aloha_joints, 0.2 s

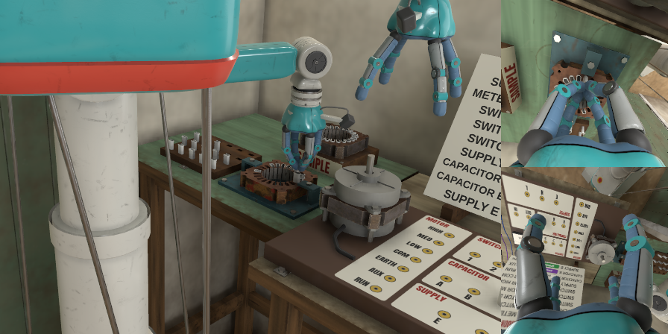R joints 82 22 -80 88 84 -82 -8, 419 -6 322, 0 0 -100, 0 100 0, 126, tips 0 -73 123, 72 0 123, 0 72 123, -72 0 123. L joints 11 7 0 84 7 -94 94, 402 312 79, 1 0 -100, 3 -100 0, 7, tips 0 10 123, 7 0 124, 0 -10 124, -6 0 124. Torso joints 681. Base. Camera -24 -689 534, 28 87 -40, 96 -28 6
[0.191, 0.126, 0.005, 1.460, 0.125, -1.639, 1.640, 0.06, 0.000, 0.010, 0.123, 0.007, 0.000, 0.124, 0.000, -0.010, 0.124, -0.006, 0.000, 0.124, 1.431, 0.377, -1.391, 1.534, 1.467, -1.435, -0.135, 1.00, 0.000, -0.073, 0.123, 0.072, 0.000, 0.123, 0.000, 0.072, 0.123, -0.072, 0.000, 0.123, 0.681, 0.000, 0.000, 0.000]

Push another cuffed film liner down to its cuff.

[0.192, 0.184, -0.065, 1.454, 0.196, -1.622, 1.440, 0.00, 0.000, 0.005, 0.123, 0.003, 0.000, 0.123, 0.000, -0.003, 0.123, -0.003, 0.000, 0.123, 1.431, 0.378, -1.391, 1.535, 1.467, -1.435, -0.136, 1.00, 0.000, -0.073, 0.123, 0.072, 0.000, 0.123, 0.000, 0.072, 0.123, -0.072, 0.000, 0.123, 0.681, 0.000, 0.000, 0.000]
